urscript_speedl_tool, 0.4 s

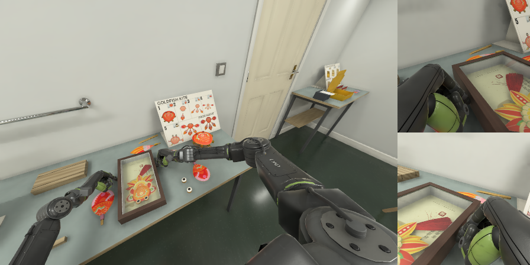R -225 575 469, -58 80 -15, -60 -30 74, 0, tips 21 44 80, 19 39 120, 6 43 75, -10 40 66, -22 39 59. L -400 572 368, 43 79 44, 34 31 -89, 0, tips 21 -44 80, 17 -51 125, 6 -43 74, -10 -40 66, -22 -38 60. Base. Camera 604, 0 60 80, 100 0 0

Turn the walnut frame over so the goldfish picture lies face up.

speedl(in_tool([-0.007, -0.005, 0.008, 0.00, 0.00, 0.00]), a=5) # right
rq_move(255) # right
set_thumb([0.000, 0.000, 0.000]) # right
set_index([0.000, -0.004, -0.001]) # right
set_middle([0.000, 0.000, 0.000]) # right
set_ring([0.000, 0.000, 0.000]) # right
set_little([0.000, 0.000, 0.000]) # right
speedl(in_tool([-0.007, 0.003, 0.009, 0.00, 0.00, 0.00]), a=5) # left
rq_move(255) # left
set_thumb([0.000, 0.000, 0.000]) # left
set_index([0.001, 0.008, -0.005]) # left
set_middle([0.000, 0.000, 0.000]) # left
set_ring([0.000, 0.000, 0.000]) # left
set_little([0.000, 0.000, 0.000]) # left
set_base([0.000, 0.000, 0.000])
